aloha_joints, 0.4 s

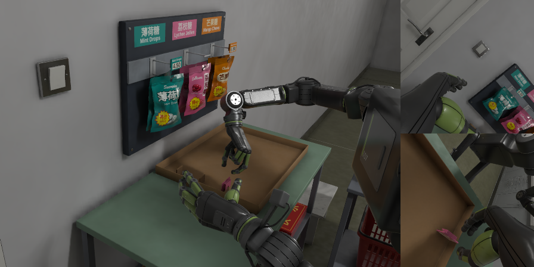R joints 68 61 -75 93 112 -83 -135, 439 -265 106, 37 28 -89, -86 46 -22, 28, tips 15 25 124, 24 68 126, 6 69 125, -10 40 66, -21 39 59. L joints 2 26 1 126 72 -36 55, 458 129 289, 23 -97 2, -97 -23 -10, 96, tips 15 12 123, 21 -106 124, 4 -106 125, -13 -107 122, -28 -104 102. Torso joints 434. Base. Camera 395 786 699, 13 -90 -41, -98 -17 6
[0.035, 0.460, 0.019, 2.207, 1.248, -0.634, 0.956, 1.00, 0.015, 0.012, 0.123, 0.021, -0.106, 0.124, 0.004, -0.106, 0.125, -0.013, -0.107, 0.122, -0.028, -0.104, 0.102, 1.182, 1.062, -1.306, 1.622, 1.954, -1.449, -2.359, 0.30, 0.015, 0.025, 0.124, 0.024, 0.068, 0.126, 0.006, 0.069, 0.125, -0.010, 0.040, 0.066, -0.021, 0.039, 0.059, 0.434, 0.000, 0.000, 0.000]

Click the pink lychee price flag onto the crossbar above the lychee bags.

[0.034, 0.460, 0.019, 2.208, 1.248, -0.634, 0.955, 1.00, 0.015, 0.012, 0.123, 0.021, -0.106, 0.124, 0.004, -0.106, 0.125, -0.013, -0.107, 0.122, -0.028, -0.104, 0.102, 1.138, 1.037, -1.302, 1.571, 1.964, -1.450, -2.499, 0.30, 0.015, 0.025, 0.124, 0.024, 0.068, 0.126, 0.006, 0.069, 0.125, -0.010, 0.041, 0.065, -0.021, 0.039, 0.059, 0.434, 0.000, 0.000, 0.000]
